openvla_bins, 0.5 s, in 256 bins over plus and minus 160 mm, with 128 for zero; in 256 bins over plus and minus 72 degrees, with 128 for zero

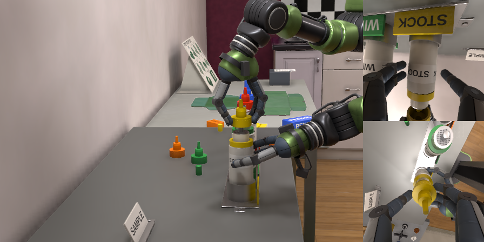R 133 -8 1235, 7 97 25, 95 -14 27, 38, tips 0 -28 145, 12 28 146, -12 28 146. L 144 84 1252, -84 30 45, -39 23 -89, 69, tips 0 44 146, 12 -42 147, -12 -42 146. Base. Camera 483, -3 -97 -23

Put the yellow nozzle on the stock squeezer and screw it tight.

129 143 132 128 128 128 47 128 128 128 128 128 128 128 128 128 128 128 128 128 128 128 141 128 128 128 128 128 128 128 128 128 128 128 128
